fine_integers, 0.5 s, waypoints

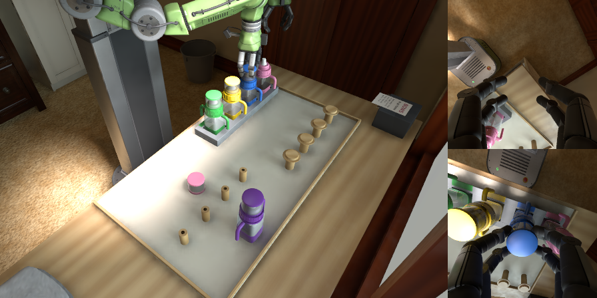R 357 169 161, 1 1 -100, -35 94 0, 31, tips 19 -24 146, 18 24 145, -18 22 145, -18 -24 145. L 263 482 174, 0 0 -100, 63 77 0, 52, tips 19 34 146, 18 -34 146, -18 -34 146, -18 34 146. Base. Camera 883 -626 760, -43 54 -72, 78 62 0
35652,16909,16121,-5542,30805,88,3142,1932,-2357,14550,1842,2385,14513,-1842,2236,14476,-1842,-2354,14502,26275,48190,17428,10564,29569,8,5154,1870,3391,14638,1842,-3363,14641,-1842,-3408,14609,-1842,3387,14616,0,0,0

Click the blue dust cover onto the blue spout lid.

35736,16789,16946,-5563,30905,-3,1694,1833,-432,13869,1842,-277,13458,-1842,-220,13519,-1842,255,13530,26567,48382,17282,10572,29595,-9,5198,1865,3437,14636,1842,-3353,14647,-1842,-3389,14611,-1842,3421,14621,13,8,2
